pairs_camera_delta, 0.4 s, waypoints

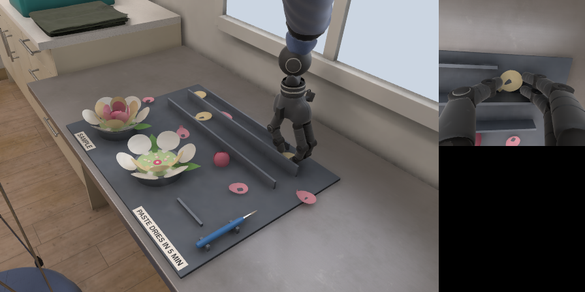R 192 14 994, 5 82 56, 60 42 -67, 36, tips 0 -30 177, 15 29 178, -15 28 179. Base. Camera 634, 3 -80 -60

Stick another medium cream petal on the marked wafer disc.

position x=+0 y=+3 z=+2 grip=+1 thumb thumb_x=+0 thumb_y=+0 thumb_z=+0 index index_x=+0 index_y=+0 index_z=+0 middle middle_x=+0 middle_y=+0 middle_z=+0
